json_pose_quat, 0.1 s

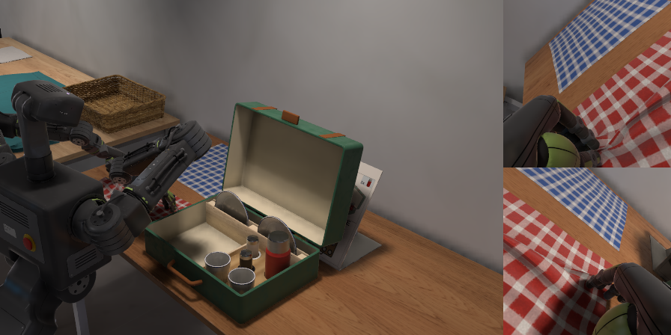R 411 41 13, 1 0 -100, 98 -18 1, 96, tips 15 -10 124, 21 100 126, 4 109 124, -13 99 122, -27 97 106. L 455 263 42, 0 2 -100, -99 17 1, 0, tips 15 -38 125, 21 -53 126, 4 -49 126, -13 -47 122, -27 -49 110. Base. Camera -696 -1196 1021, 71 54 -46, 61 -79 1
{"right": {"position": [0.411, 0.041, 0.013], "rotation": [0.002, 0.768, 0.640, 0.005], "gripper": 0.096, "thumb": [0.015, -0.010, 0.124], "index": [0.021, 0.100, 0.126], "middle": [0.004, 0.109, 0.124], "ring": [-0.013, 0.099, 0.122], "little": [-0.027, 0.097, 0.106]}, "left": {"position": [0.455, 0.263, 0.042], "rotation": [0.004, -0.645, 0.764, 0.008], "gripper": 0.000, "thumb": [0.015, -0.038, 0.125], "index": [0.021, -0.053, 0.126], "middle": [0.004, -0.049, 0.126], "ring": [-0.013, -0.047, 0.122], "little": [-0.027, -0.049, 0.110]}, "base": [0.000, 0.000, 0.000]}

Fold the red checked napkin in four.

{"right": {"position": [0.411, 0.040, 0.011], "rotation": [0.001, 0.769, 0.640, 0.003], "gripper": 0.071, "thumb": [0.015, 0.009, 0.127], "index": [0.021, 0.088, 0.126], "middle": [0.004, 0.099, 0.126], "ring": [-0.013, 0.096, 0.122], "little": [-0.028, 0.096, 0.106]}, "left": {"thumb": [0.017, -0.059, 0.118], "index": [0.020, -0.043, 0.122], "middle": [0.005, -0.042, 0.123], "little": [-0.027, -0.048, 0.110]}}
